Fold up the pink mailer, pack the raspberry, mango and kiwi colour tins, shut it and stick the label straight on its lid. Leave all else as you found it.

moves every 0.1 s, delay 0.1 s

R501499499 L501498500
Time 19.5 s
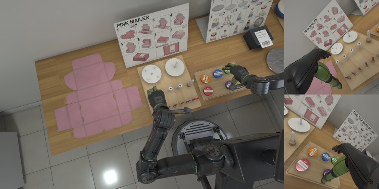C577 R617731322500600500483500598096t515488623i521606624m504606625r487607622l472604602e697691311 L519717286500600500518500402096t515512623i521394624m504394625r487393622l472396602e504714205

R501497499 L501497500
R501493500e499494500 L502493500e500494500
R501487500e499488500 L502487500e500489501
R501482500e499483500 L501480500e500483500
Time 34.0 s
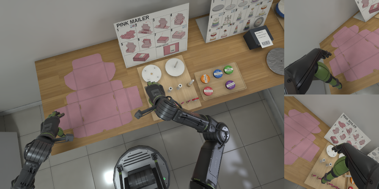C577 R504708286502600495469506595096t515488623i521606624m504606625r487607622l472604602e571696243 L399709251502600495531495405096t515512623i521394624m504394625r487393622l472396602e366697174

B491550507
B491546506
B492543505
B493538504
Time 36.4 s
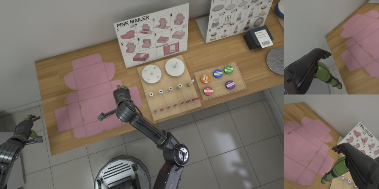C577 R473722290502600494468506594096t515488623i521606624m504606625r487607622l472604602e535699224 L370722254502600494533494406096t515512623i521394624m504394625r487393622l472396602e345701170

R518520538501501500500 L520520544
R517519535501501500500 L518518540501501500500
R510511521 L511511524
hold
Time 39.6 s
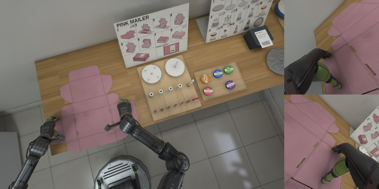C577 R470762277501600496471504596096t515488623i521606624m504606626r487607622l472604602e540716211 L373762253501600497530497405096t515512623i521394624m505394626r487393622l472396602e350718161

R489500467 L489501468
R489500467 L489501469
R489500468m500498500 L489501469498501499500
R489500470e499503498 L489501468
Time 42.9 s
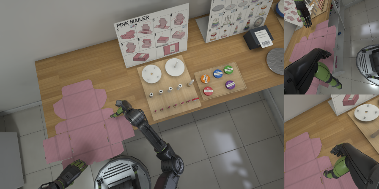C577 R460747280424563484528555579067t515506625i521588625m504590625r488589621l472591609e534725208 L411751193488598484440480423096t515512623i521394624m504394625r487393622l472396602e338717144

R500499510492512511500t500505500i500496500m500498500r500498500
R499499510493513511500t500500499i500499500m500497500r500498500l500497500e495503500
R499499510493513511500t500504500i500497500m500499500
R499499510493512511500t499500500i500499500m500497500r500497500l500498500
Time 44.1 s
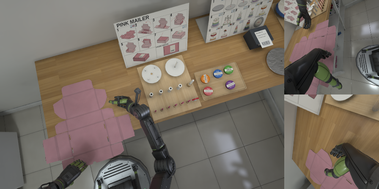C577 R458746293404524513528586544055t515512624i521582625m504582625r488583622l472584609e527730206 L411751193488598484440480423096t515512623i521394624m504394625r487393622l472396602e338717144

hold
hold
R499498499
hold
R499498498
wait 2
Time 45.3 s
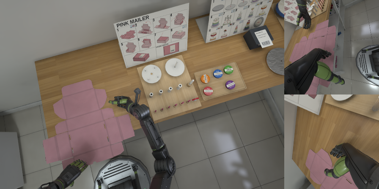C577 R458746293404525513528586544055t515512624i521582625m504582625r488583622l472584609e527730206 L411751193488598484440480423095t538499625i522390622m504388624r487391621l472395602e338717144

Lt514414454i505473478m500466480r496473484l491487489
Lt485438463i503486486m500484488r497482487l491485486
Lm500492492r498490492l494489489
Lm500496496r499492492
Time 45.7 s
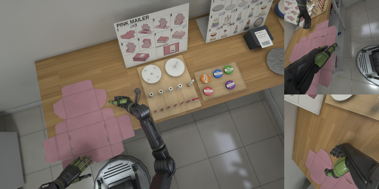C577 R458746293404525513528586544055t515512624i521582625m504582625r488583622l472584609e527730206 L411751193488598484440480423033t566404579i526361602m504351606r483362605l463383593e338717144

Lt493496499i500496495l498496496
L501508498l498495494
L502523498l499496495
L502529498t499499499
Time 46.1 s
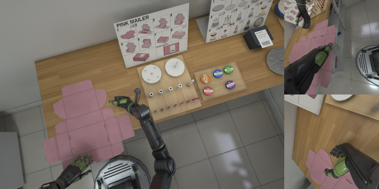C577 R458746293404525513528586544055t515512624i521582625m504582625r488583622l472584609e527730206 L411754193488598484440480423029t556397576i526359601m504347602r483355598l460379588e338717144

L501523498t500499498
L501515498
L500512498
L500512498
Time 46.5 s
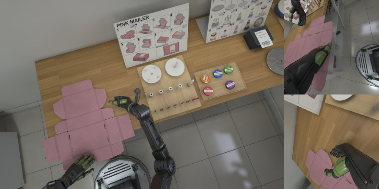C577 R458746293404525513528586544055t515512624i521582625m504582625r488583622l472584609e527730206 L411764192488598484440480423028t556396574i526359600m504347602r483355598l461380589e340722140

L500512499
L500509499
L500504499m501500501
hold
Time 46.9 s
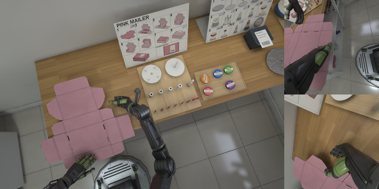C577 R458746293404525513528586544055t515512624i521582625m504582625r488583622l472584609e527730206 L411768192488598484440480423029t556396574i526359600m504346601r483355598l461380589e340723138

Lm501501501
hold
R492502500 Lm501500500
R478508500 Lm501501501
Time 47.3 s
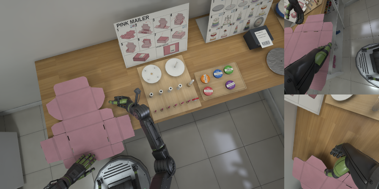C577 R457746293404525513528586544055t515512624i521582625m504582625r488583622l472584609e527730206 L411768192488598484440480423029t556396574i526359600m504346601r483355598l461380589e340723138

R468509501
R466505502
R468500503500500500500 Lm500501501
R469499503
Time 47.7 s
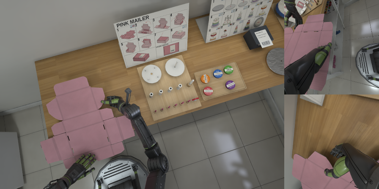C577 R444749294404525512528586544055t515512624i521582625m504582625r488583622l472584609e518731208 L411768193488598484440480423029t556396574i526359600m505346601r483355598l461380588e340723138

R470498503
R469498503 Lm499502502
R476500502500500500500t500503500i500499500m500499500r500497500l500497500 L500494500
R490500501t500510499i500495500m500497500 L499484502501499499500e496492506
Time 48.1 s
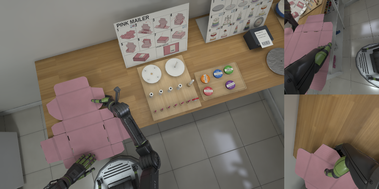C577 R431749296404524512527586544055t515512624i521582625m504582625r488583622l472584609e508730212 L411768192488598484440480423028t556396574i526359600m505346602r483355598l461379588e340723138

R500501501t500504500i500499500m500495500r500495500l500496500 L498478506503499498500
R502501501t500505500i500497500m500499500r500496500l500496500 L497480512504498498500m500499500
R501501501t501512498i500493499m500498499 L494486523505496497500m500499499
R501501501t502524494i500487498m500495498 L489493536507494495500
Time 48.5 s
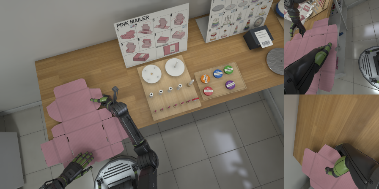C577 R430750297404524512527586544044t515519624i521578625m504579625r488577622l472579609e506729212 L410760197491599489442485420029t556396574i526359600m504346602r483355598l461379588e338720140

R501501501t502521494i500489498 L486501542508493494500
R500501501t502521493i500485497m500489499r500497500l500498500 L486508540508494495500m500501500
R500501501t500509498i500490499r500491500l500492500 L490515530506496496500m500501500
Rt498478507i500508503m500500502r500496500l500497500 L495522517m500496495
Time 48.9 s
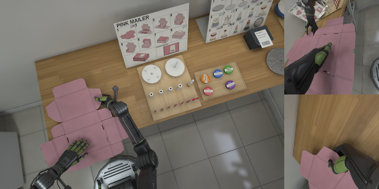C577 R430752298404524512527586544003t518546617i521562623m504568623r488573622l472575609e505729213 L404763216500600499449499414026t556396574i526359600m504352609r483355598l461379588e339720141

Rt497471507i500513503 L498524507501499500500
Rt498477505i500512502 L500523501m499495494
Rt499493501i500505500 L500518498m498498497
Rt500501500i500501500 L500512497m498501500
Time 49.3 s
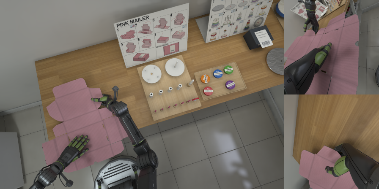C577 R430752298404525512528585544040t515520625i521576626m504573626r488572622l472574609e505729213 L404770219501600503449503414030t556396574i526358599m505345600r483355598l461379588e340722140

Ri500499500 Li501499498m499504503
Ri500498499m500498499 Li501499498m499504504
Ri500497499r499500500 Lm498504504
R498490499501498500500t500504499i500496499r500495500l500495500 Li501499497m498505504
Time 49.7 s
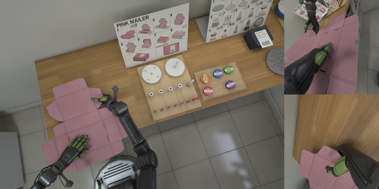C577 R430752298404525512527586544038t515522625i521576625m504573625r488572622l472574609e505729213 L404770219502600505449506414030t556396574i526357598m505344600r483355597l461379588e340723138

R494476500502494500500t501512498i500492499m500496499 Li501499497m498505504
R494470498505491499500t502519495i500489498m500494498r500497499 Li502499497m498505503
R498472493510490498500t502525492i500486497m500492498r500496499l501498500 Li502499496m499504502r500501501
R503477489514490498500t501515495i500491498m500495499 Lm499503500
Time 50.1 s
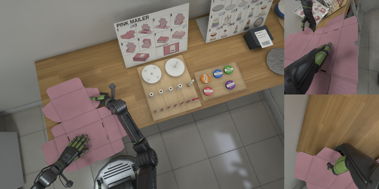C577 R428741296403525503523581554010t517541620i521565624m504567624r487568621l471571609e506726215 L404770219502600505450506414032t556396574i527356595m504343596r482353595l461379587e340723138

R506480486515490499500t498483505i500505502m500502502r500501500l501500500 Li501501498m500502500l500500499
R507482484516490499500t498477507i500509503l501501500 Li500502502m500503503r500504505
R508483484516490499500i500508502r500503500e521503493 Li499501501m500504505l500501500
R509484484516490499500i500501500r500501500 Li499500502m499505507r500506506l499497496
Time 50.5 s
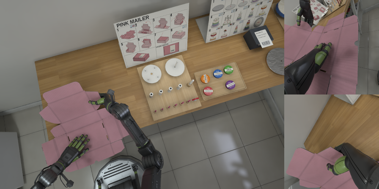C577 R430734289404527495514565575029t515526624i521571626m504569626r487571621l472573609e514728212 L404771219502600505450505414032t556396574i528357594m504343594r482352594l461381590e341723138

R509486483516490499500 Lm499505508r500506507
R509487482515490500500r500499500l501498499 Li499501502m499505508r500506507
R509488481515490501500i500499500 Li499501502m499506508r500505506
R510490480516491501500r500498500l501497499 Li499501502r500506506
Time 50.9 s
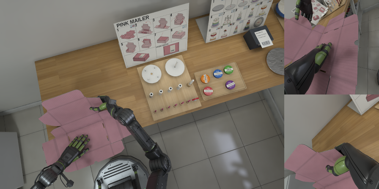C577 R434729282405529487501545589030t515524625i521570625m504570626r487571622l473573609e523730208 L404771219502600504449505414031t556396574i527356595m504343597r482354596l461380589e341723139

R510491479516491501500 Li499502503m500506508r500506506
R510492477516492501500 Li499502503
R511494477517493502500l500498500 Li499502503m500506508r500506507
R511496476517494503500l500498501 Lr500505506
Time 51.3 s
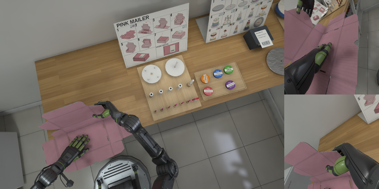C577 R439726272407531483489521597030t515524625i521569625m504570626r487570622l473571608e532732200 L404770219502600504449505414031t556396574i527356597m504344598r482355597l460380588e341723139

R510498475517494503500r501498500 Lm499507508r500506506
R511499475517494503500l500499501 Lm500508509r500505505
R511501476517494503500m500499499 Lm500508509
R511503476518494503500 Lm500508510
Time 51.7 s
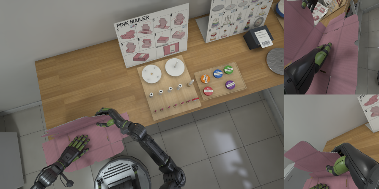C577 R443725261407531482480494598030t515524625i521569626m504570626r488570622l473571610e540734190 L404770219502600505449505414030t556396574i527357597m504345599r482356598l460379588e341723139

R510505476518495503500l500501500 Lm500508510
R510507475516495503500 Li499501501m500510511
R510510474514495502500r499499499 Lm500508509
R511513472511496502500m499499500
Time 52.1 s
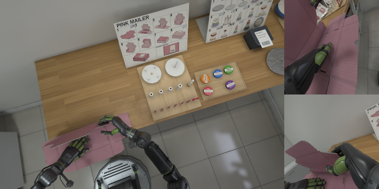C577 R447728252406531483474472592030t515524625i521569626m504569625r488570622l473571610e543736181 L404770219502600505449505414030t556396574i526357598m504345600r482357599l460379588e341723139

R512516469506498501500 Lm500508509r500503504
R511518469502499500500 Li500500501
R509519472m501500500l500500499 Li500499500r500503503
R506514481 Lm500509510r500503503
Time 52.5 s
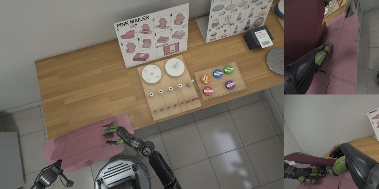C577 R452735239406531483472464589030t515524625i521569626m503569625r487570621l473572610e544740165 L404770219502600505449505414031t556396574i526357597m504344600r482356599l460379588e341723139

R503507492
Lr500502503
Rr501497500 Li500501500m500510510
Rl499499500 Li500500499r500502502
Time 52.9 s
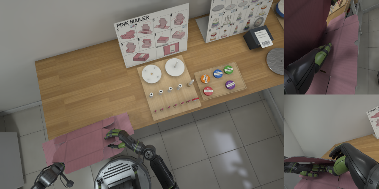C577 R454738236406531482471464589030t515524625i521569626m504569625r487571622l473573609e544741159 L404770219502600505449506414031t556396574i526357598m504344600r482356599l460379588e341723138

R497495505t500497500i500503500m500503500r501500500l499502500 Lm500511511
R493487515 Lm500512512
R491482524498501500500t500495500i500505500m500505500r500504500l500504500 Lm500512512
R492482528495502499500l500504500 Li501498497m500512512
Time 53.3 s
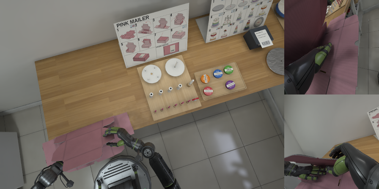C577 R451733242406531482472465589036t515521625i521573626m504572625r488572622l472575609e544740167 L404770219502600505449506414029t556396574i526358599m504346601r482357600l460379588e341723139

R493483528491503498500t500495500i500505500m500505500r499506500l500505500 Lr500500499
R495485529488504498500r499505500 Li501498496m500512512r500500498
R500487530487504498500t500495500i500504500m500505500r499507499l500504500 Li500498496r500500498
R507489531485505498500r500504499 Li500497495r500499497
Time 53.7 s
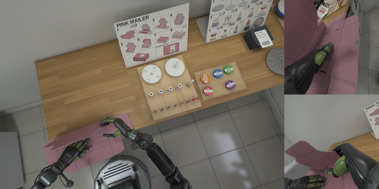C577 R449727255407531482475481595047t515516625i521578626m504578625r487580622l473581609e547734183 L404770219502600505449506414029t556396574i527358599m505346601r483357600l460379588e341723139

R514491532484506497500t500496500i500504500m500504500r500503500l500503500 Li500497494m499513512r500499497
R519493532483506497500l500503500 Li501496492r499498495
R518495523490503496500t501497500i500503500m500502500 L499502494494499502500i501497494r499497494
R511498507503498493500l500502500 L499489492494497502500i500500499r499497494
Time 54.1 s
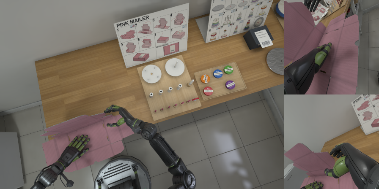C577 R457725268407532482482503598055t515512625i521582626m504582625r487583622l473585609e549726192 L404770219502600505450505414031t556396574i527355593m504346601r482356597l460379588e341723139

R504499494512495492500t500498500i500502500m500502500r500501500l500502500 L499478494495498502500i499502504m500514513r500499499l500501500
R502498489515494492500 L498473500497504502500m500508508r501502504
R503499490516493491500t500498500i500502500m500502500r500502500l500501500 L498472508499511501500m500497498r501502504
R503500491516493491500 L497474514499515500500m500490491r500501502l499496495
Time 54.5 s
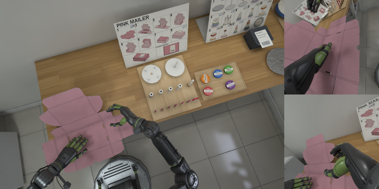C577 R458725266412545482474489596058t515510625i521584626m504584625r487584622l473587609e551725192 L404761219500600501447501415024t556396574i526356597m504359613r482355597l461381590e339720141

R502501491515494492500t500498500i500502500m500502500r500502500l500502500 L497475517499518500500m501491491
R502500490514494492500 L496475517500519500500m501493493
R503500490514493492500t500498500i500502500m500502500r500502500l500500501 L496475517501518500500
R502500490515493492500l500500501 L496475517501518500500m500498498
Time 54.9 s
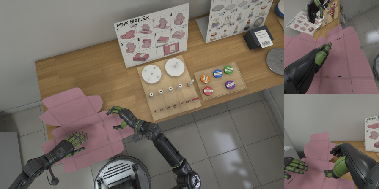C577 R460727262422561486460470587063t515508625i521586626m504586625r487586622l472589609e554723190 L402748227501600501424501435029t556396574i526357597m505347602r482355598l460379588e338711152

R501500489514494492500t500498500i500502500m500502500r500502500l500502500 L498481512500514500500
R500501488513495492500t500498500 L499490505500507500500
R498502487513495492500t500497500i500502500m500503500r500503500l500503499
R497502486512496492500i500502500 Ll500498497
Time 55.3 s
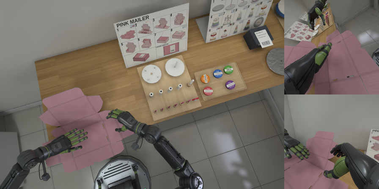C577 R461728258431572493449458575067t515506625i521588626m504588625r487588622l473591609e556722189 L402743231501600501416501447030t556396574i526357597m505346602r482355598l460379588e339708157

R495502485511497492500t500497500i500503500m500503500r500503500l500502499
R494503484511497492500
R492504483510498491500t500496500i500503500m500503500r500503500l500503499
R489506481508500491500
